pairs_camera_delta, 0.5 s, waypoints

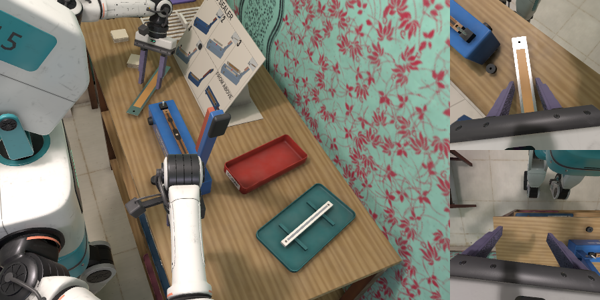R -100 204 899, -12 64 76, -26 -76 60, 113. L -258 -232 1460, -21 86 47, -94 -31 13, 53. Base. Camera 1028, 10 -64 -76

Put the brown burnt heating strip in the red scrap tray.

R: position x=+92 y=+0 z=+45 rotation rx=-2.8 ry=+18.1 rz=+28.6 grip=-69 | L: position x=+24 y=-31 z=-93 rotation rx=+0.8 ry=-3.5 rz=-4.6 grip=-17 | base forward=+0 left=+0 turn_left=+0.0
